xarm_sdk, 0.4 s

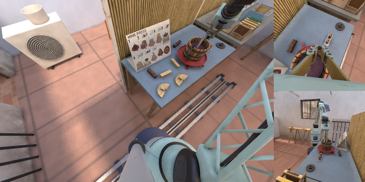R 994 107 959, 47 0 -88, -5 -100 -2, 14. Base. Head 31 64. Camera 33 242 1445, 38 23 -90, 51 -86 0
arm.set_servo_cartesian([994.3, 107.2, 959.4, -178.5, -28.1, -3.7])
arm.set_gripper_position(68)
base.move(0.0, 0.0, 0.0)
head.move(30.9, 63.8)

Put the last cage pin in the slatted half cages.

arm.set_servo_cartesian([994.2, 107.1, 958.4, -178.4, -28.2, -3.7])
arm.set_gripper_position(142)
base.move(0.0, 0.1, 0.0)
